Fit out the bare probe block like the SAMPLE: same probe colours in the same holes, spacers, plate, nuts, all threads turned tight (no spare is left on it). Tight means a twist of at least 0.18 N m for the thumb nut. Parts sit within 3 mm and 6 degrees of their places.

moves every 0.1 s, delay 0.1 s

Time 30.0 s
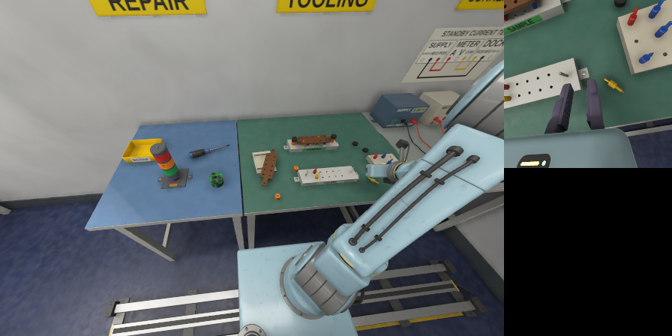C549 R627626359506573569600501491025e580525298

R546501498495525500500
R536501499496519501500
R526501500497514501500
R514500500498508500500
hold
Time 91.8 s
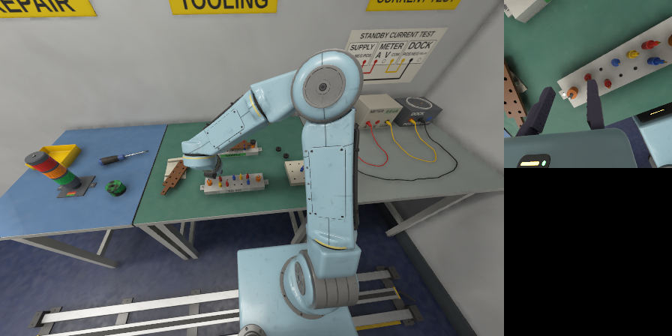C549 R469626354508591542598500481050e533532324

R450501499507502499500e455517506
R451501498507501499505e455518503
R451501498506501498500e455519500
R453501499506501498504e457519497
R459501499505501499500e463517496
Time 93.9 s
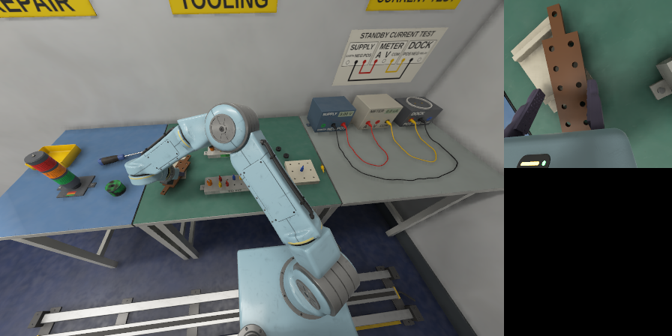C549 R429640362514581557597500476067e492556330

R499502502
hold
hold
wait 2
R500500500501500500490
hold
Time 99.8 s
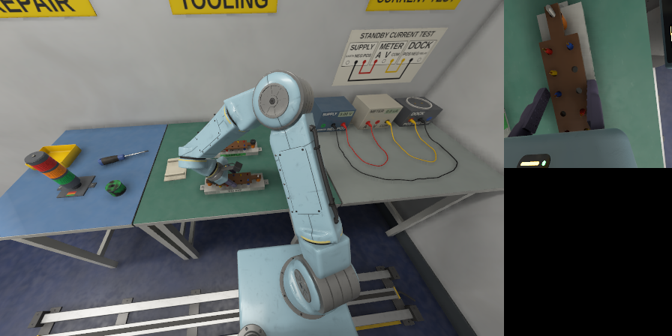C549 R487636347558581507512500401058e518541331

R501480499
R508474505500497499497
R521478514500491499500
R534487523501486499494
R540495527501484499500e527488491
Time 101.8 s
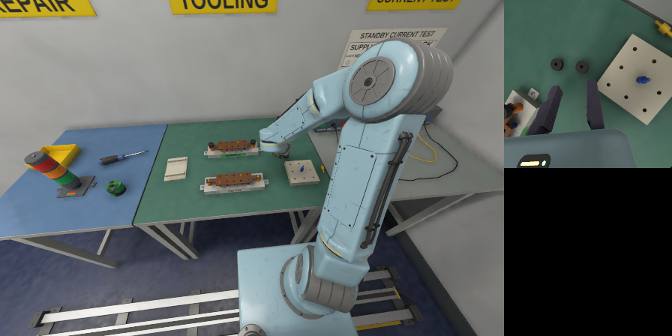C549 R540627384540577550578500438039e552526315

R504513506
R509526513
R512533517
R511530515
R509524512
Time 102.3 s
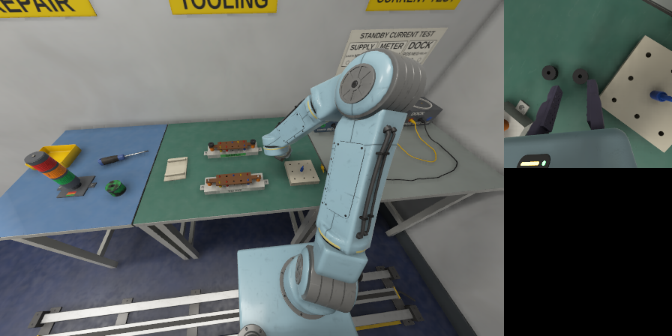C549 R544638389540577550578500438039e554532325

R507518509501500500481
R503509505
R500503502
hold
hold
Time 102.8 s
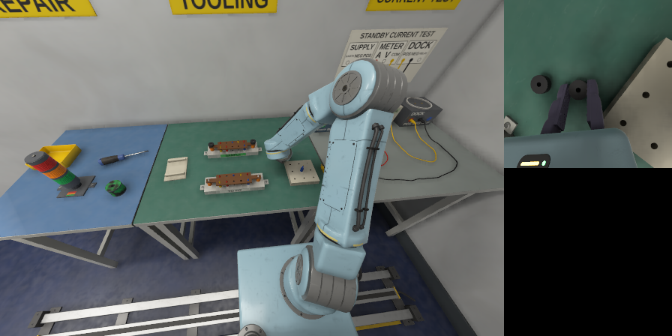C549 R546644392540576551578500438025e556538332

R500485500
R499471499500500500490e502484477
R496461495500499501500e500479469
R491459490499498500500e495476464
R480469478500495500500
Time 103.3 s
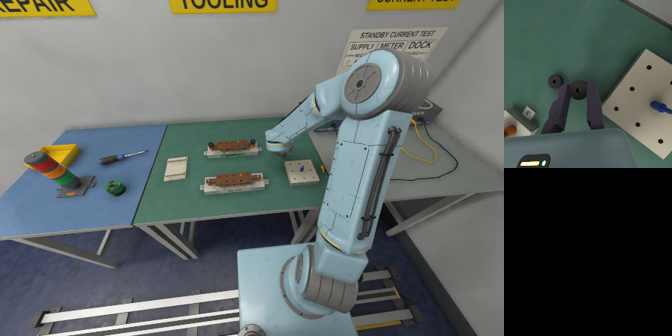C549 R545631391539576551579501439025e556532324

R470487469500493500500
R466497464500493500500
R465501463499493500500
R465503462499492500500
R466503463500492500500
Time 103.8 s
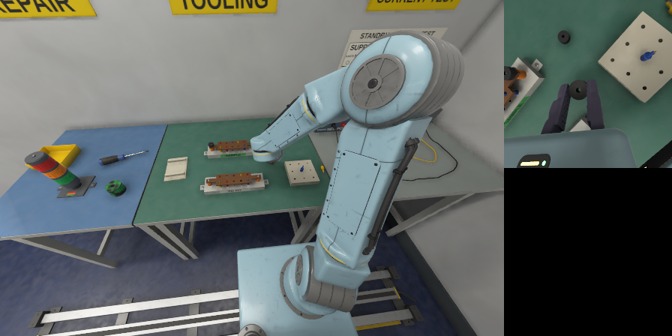C549 R528626373532577556586500449025e549523309

R468503466500493500500
R472503470500494500500
R477502476500495500500
R484501483499496500500
R492501491
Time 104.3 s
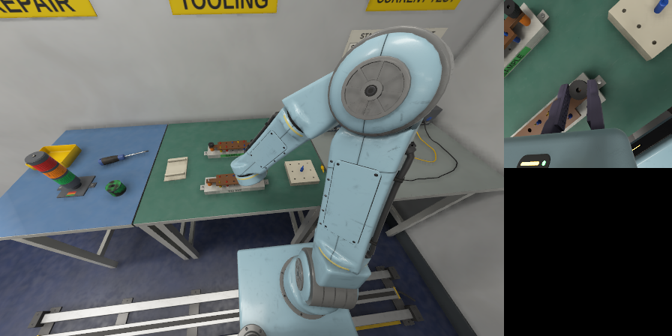C549 R513627356525577559592500461025e541521303

hold
hold
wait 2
R500501500
R500504500
R501506501
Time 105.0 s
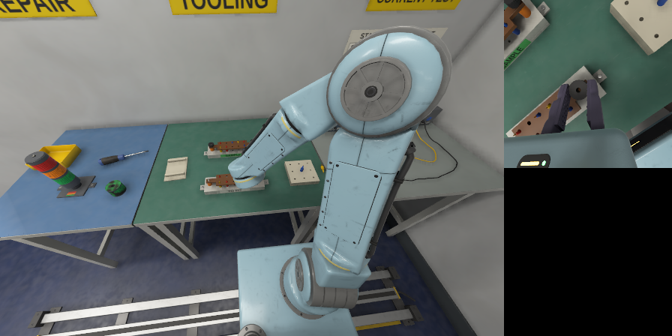C549 R512627355525577559592500461025e541521303

R501506501
R500505500
R499505500
R499506500
R500505500
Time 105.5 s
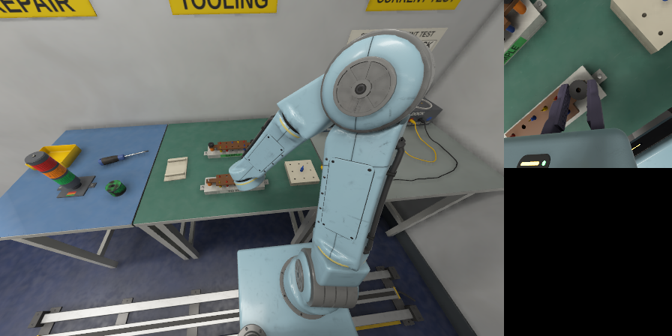C549 R513631356525577559592500461025e540523308

hold
hold
hold
R500501500500500500510
R500501500500500500508
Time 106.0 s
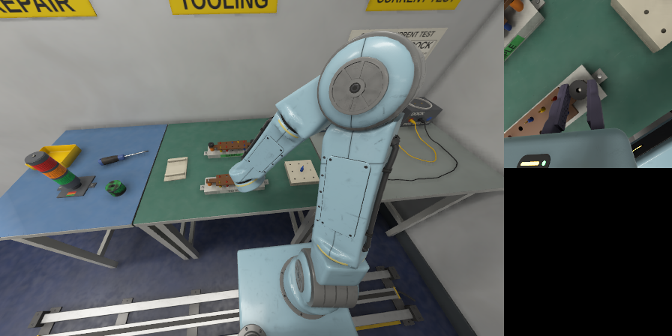C549 R513632355525577559592500461025e540523309

hold
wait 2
R501500500
R502500499499499501500
R502500499495497503500
R501500500490495504500e514496491
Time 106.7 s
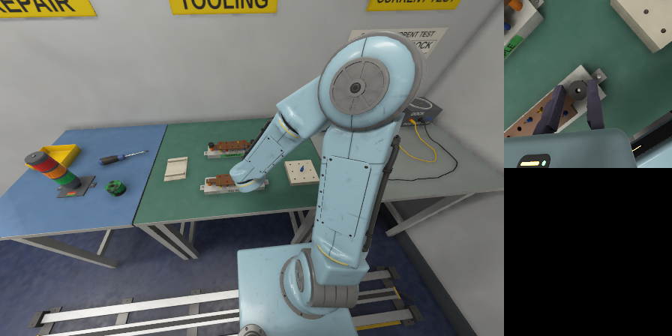C549 R513632355524578558593500462033e541523307

R501500500486493505500
R500501500483492505500
R500500500482491505500
R499500501482491506500
R500500501482491505500e529508516
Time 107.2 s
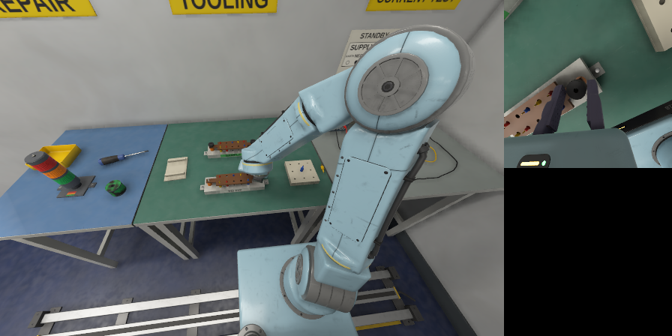C549 R513632355511592538597499474033e548521304

R500501501481491504500
R500501500482491503500
R499500499484492502500
R500500499488494502500
R500500500492496502500
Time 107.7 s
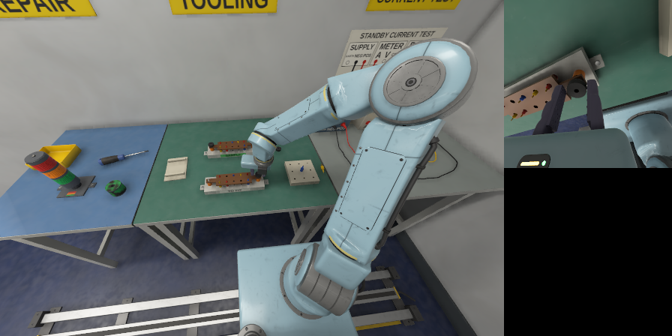C549 R513632355501600507599500490033e563528316

R500500500
hold
hold
hold
R498500500499500499490
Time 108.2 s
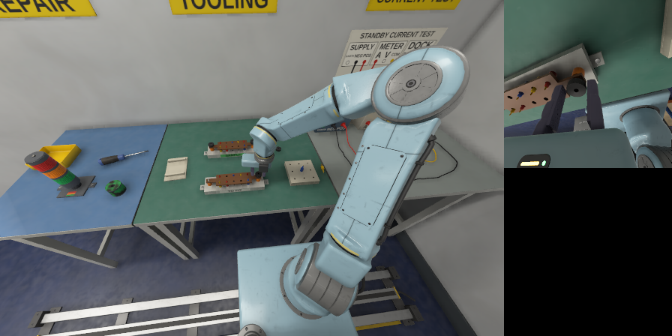C549 R513632355499600500600501493033e566530319

R497501500499502499500
R497501499500514500500
R498500497501529500500
R497500496500542500496
R497500495500551500500
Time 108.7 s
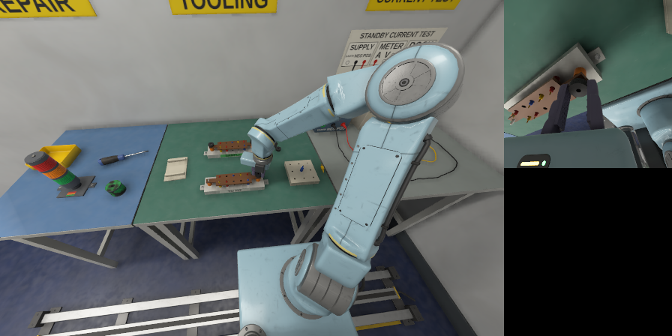C549 R512632354500600500593500464025e563529318

R495500496500555500500
R495500496500555500500
R494500497500555500500
R493500498500555500500
R493500500500555500500
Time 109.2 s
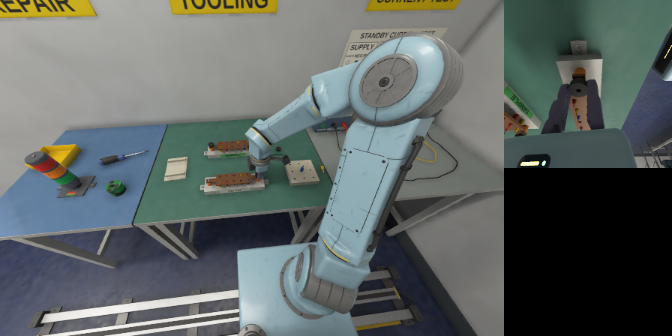C549 R509632352500600500508500400025e551524311

R493500501500555500500
R494501502500555500500
R494501503500555500500
R495501504499555500500e490501501
R496501505499555500500e491501501
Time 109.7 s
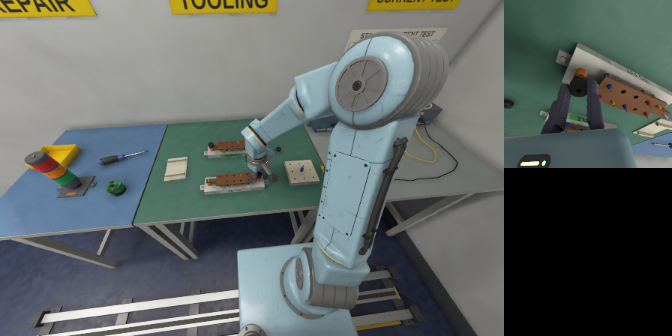C549 R507632354500600500425501434025e544523309

R497501506500556500500e490500500
R498501506500556500500
R499501506500558500500
R501501506500558500500
R502501505500558501500
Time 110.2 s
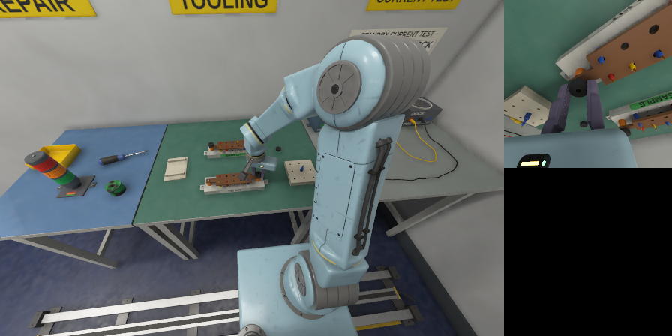C549 R506632357501600500406501534025e538523309

R503501504500558501500
R504501503500558500500
R505501502500559500500
R505501501500558500500
R505501499500558500500
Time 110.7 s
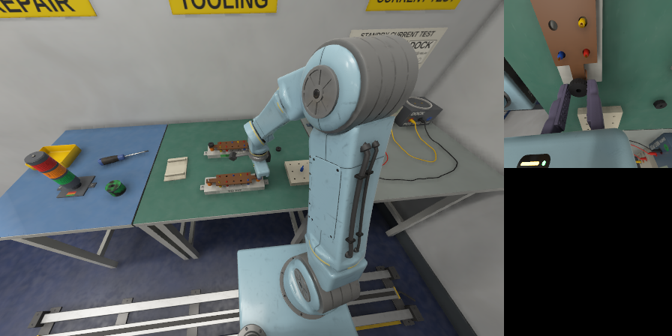C549 R509632359500600500487500599025e533523307

R504501498500553500500
R503501498500542500500
R501501498500526500510
R500501499500512500508
hold
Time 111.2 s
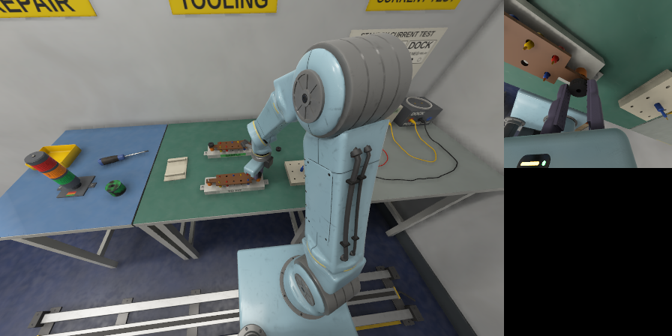C549 R511632358501600500559499581033e530523304

hold
R500501500
R501501501
R500501502500493501500
R498500503500480501500e507501505
R496500503500466500500
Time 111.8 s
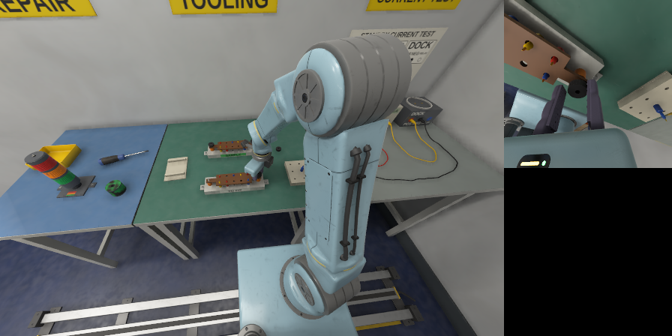C549 R511632359500600500553500585033e530523305

R495500502500454500500
R493500500500447500500
R493500499500445500500
R492500498500444500500
R493500497500445500500
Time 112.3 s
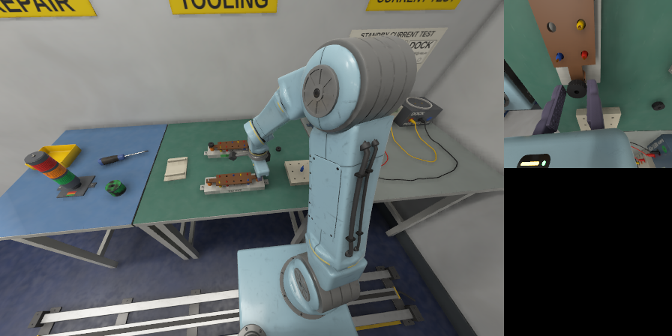C549 R508632359500600500465500594033e534523308

R494500495500445500500
R496500494500445500500
R497500493501445500500
R498500493501444500500e512500502
R500500492500444500500
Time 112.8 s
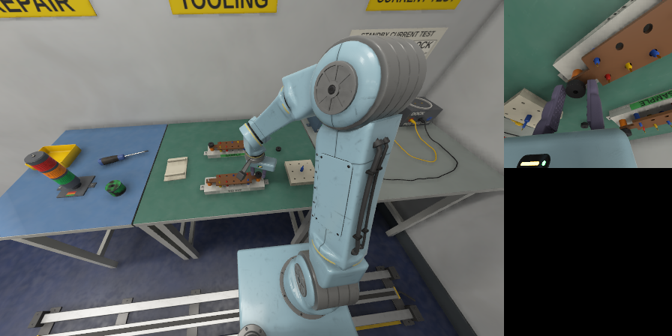C549 R505632356500600500402500517033e537523309

R502500493500444500500
R503500493500446500500
R504500494500445500500
R505500495500445500500
R507500496500444500500
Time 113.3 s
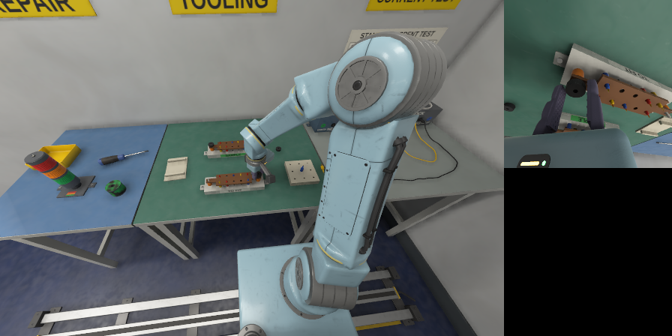C549 R507632353500600500436500423033e544523309

R507500497500445500500
R508500499500444500500e518503505
R508500501500445500500e520504507
R508500502500446500500e520505508
R506500503500444500500
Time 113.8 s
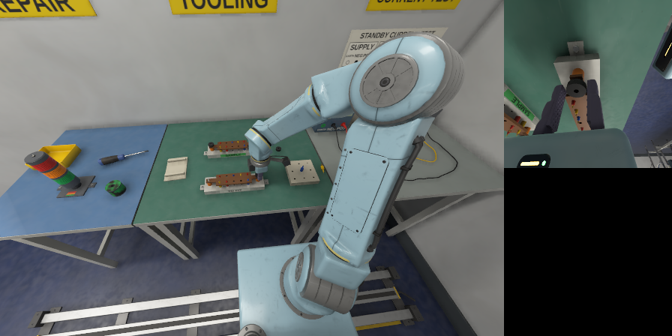C549 R511632352501600500544500410033e555525313

R506500505500444501500
R505500507500445501500
R503500507500446500500
R501500507500444500500
R501500508500444500500
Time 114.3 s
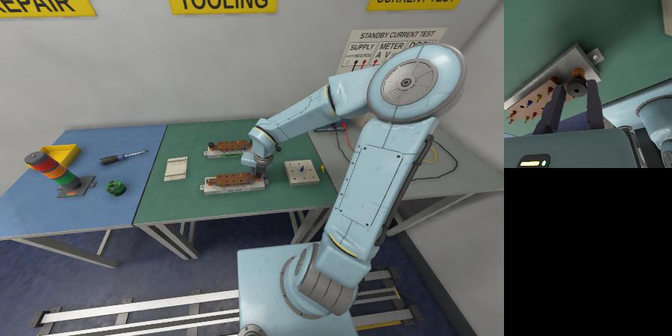C549 R513632355500600500598500483033e564529318

R500500507500450500500
R499500505500461500500
R499500503500475500500
R499500502500489500500
R500500500500497500500
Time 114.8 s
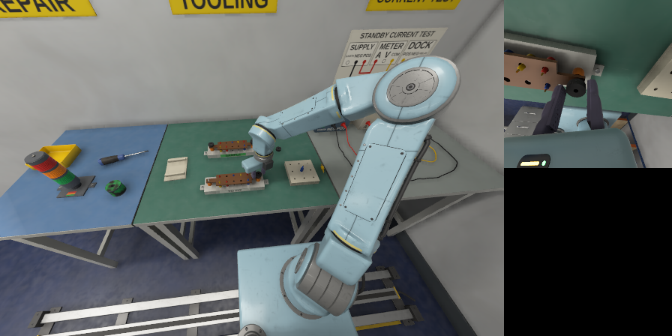C549 R513632358500600500585500552033e571535324

hold
R500500500
R499501500500500500490
R498501498
R498500497500507500500
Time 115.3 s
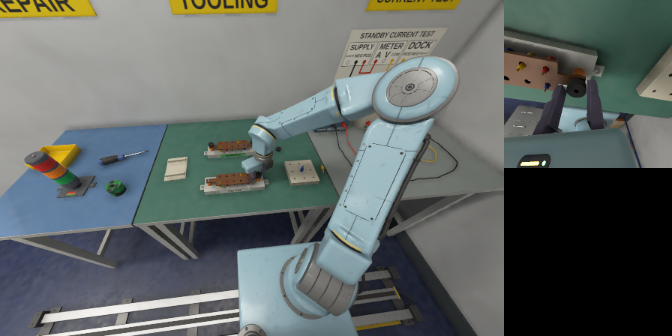C549 R512633358500600500585500553030e571535325

R499500497500520500500
R501500497500533500496
R501500495500545500500
R500500494500552500500e485489488
R499500494499555500500e483490488
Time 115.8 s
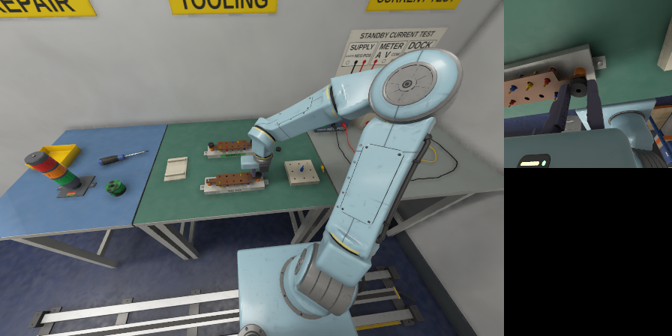C549 R512633356500600500600500500025e566531321

R497500494499556500500e480490487
R496500495500556500500e479490487
R495500496500555500500e480492489
R495500497500554499500e481493491
R494500498500555499500
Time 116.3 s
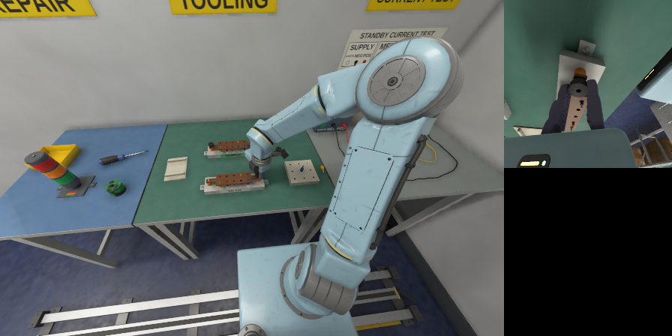C549 R511633353500600500550500413025e557526314

R494501499500555500500
R494501500500554500500
R494501501500554500500
R494501502500555500500
R495501503499555500500
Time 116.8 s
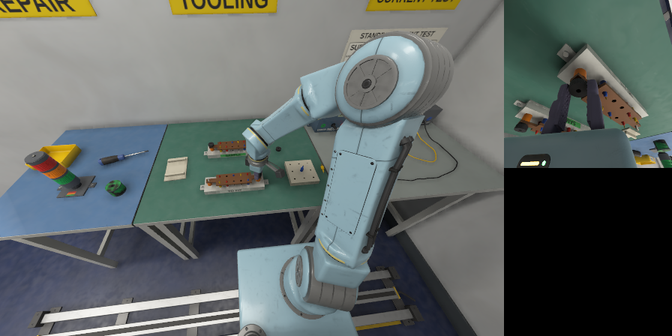C549 R508633353500600500451500413025e547524310

R496501504499555500500
R497501505500555500500
R498501505500554500500
R499501505500554500500
R500501505500555500500
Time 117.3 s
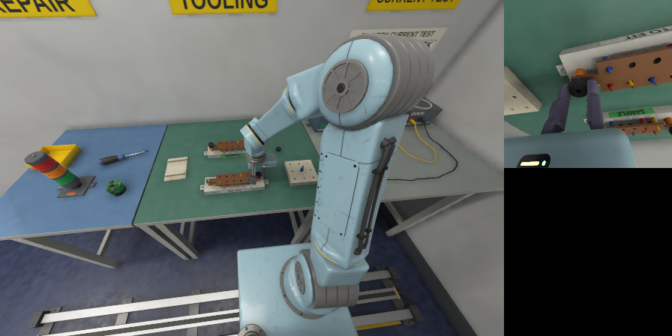C549 R506633356500600500400500498025e540523309

R501501505499555500500
R502501504499555500500e495501500
R503501504500555500500e495500499
R504501503500555500500
R505501502500555500500
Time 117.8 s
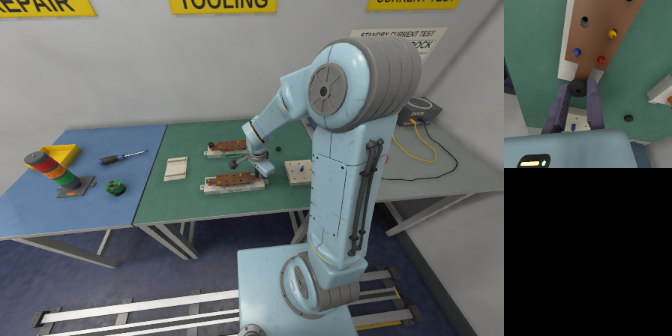C549 R508633358501600500448500585025e535524308

R505501500500555500500
R505501499500555500500
R504501498500551500500
R503501498500540500500
R501501498500526500510
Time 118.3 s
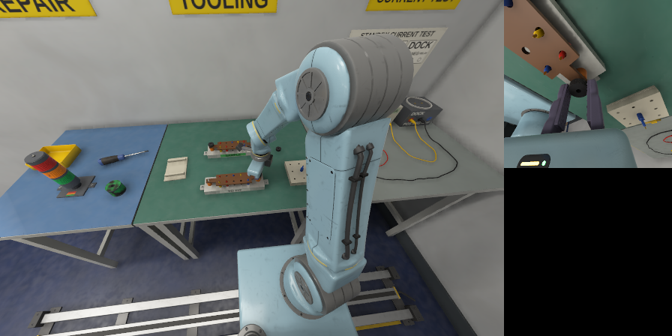C549 R511633358500600500542500591025e531523306

R500501499500511500508
hold
hold
R499501500
R500501501
R500501502500493500500
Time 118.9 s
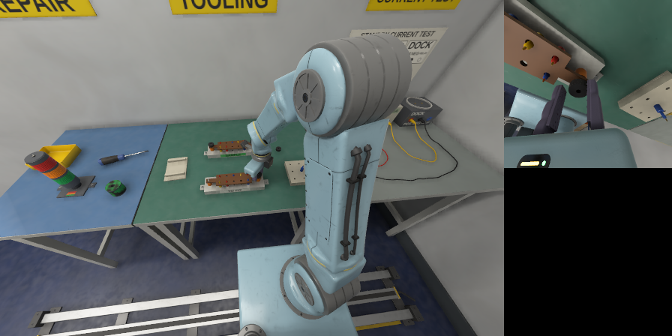C549 R511633358500600500556500583033e530523305

R499500503500480500500
R497500503500466500500
R494500502500454500500
R493500500500447500500
R493500499500445500500
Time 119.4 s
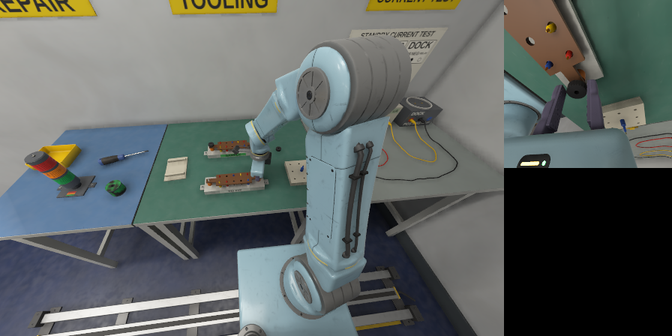C549 R509633359500600500501500600033e532523307

R493500498500445500500e510501506
R493500496500445500500
R495500495500444500500
R495500494500444500500
R497500493500445500500
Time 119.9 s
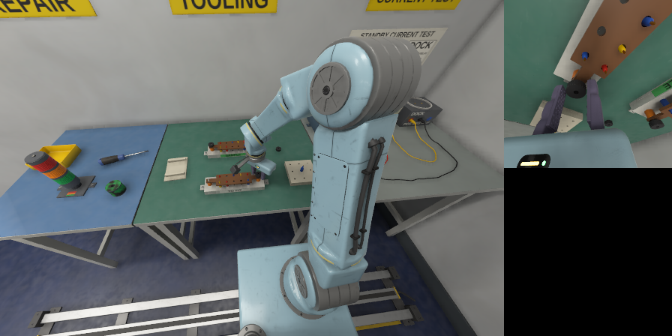C549 R506633358500600500414500551033e536524309

R499500492500445500500
R500500492500445500500
R501500493500444500500
R503500493500445500500
R505500494500445500500e515501502
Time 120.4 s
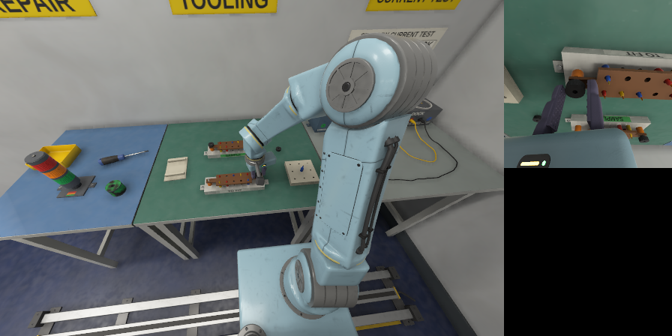C549 R506633354500600500412500452033e541523309

R506500495500444500500e517501503
R507500497500445500500e516501503
R507500498500444500500e516502504
R508500499500444500500
R508500501500445500500
